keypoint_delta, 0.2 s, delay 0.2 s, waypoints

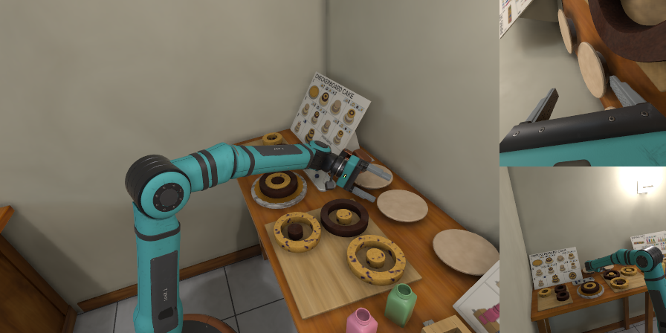R 315 629 705, 78 34 -52, -28 94 19, 97. Base. Camera 702, -9 56 82, 99 16 0

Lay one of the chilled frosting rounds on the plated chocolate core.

R504502497 B500500500
